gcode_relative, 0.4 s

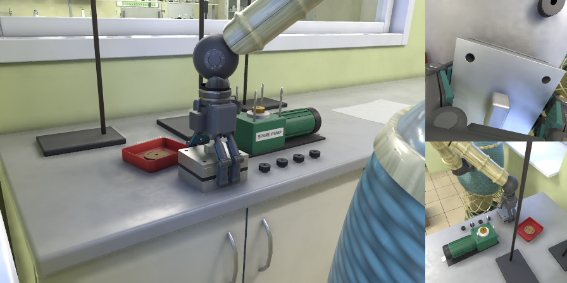R 602 -100 18, 0 0 -100, -100 1 0, 96. Camera 33 302 320, 77 -54 -32, -57 -82 2

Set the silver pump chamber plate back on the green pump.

G91 G1 X0.4 Y-0.4 Z67.3 A0.0 B0.0 C0.0 S85.7
